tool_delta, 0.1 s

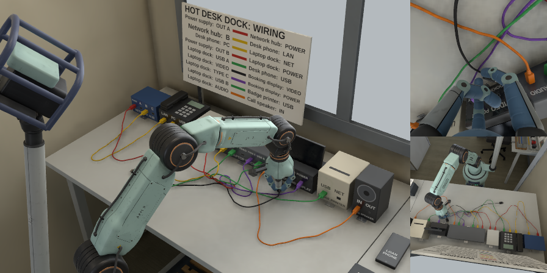R 163 1144 1292, 2 99 12, 19 -12 97, 21, tips 0 28 102, 12 7 147, -12 7 147. Base. Camera 1179, -4 58 81, 100 7 0

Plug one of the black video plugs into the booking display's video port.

R500500505499500500499t500500500i500500500m500499500
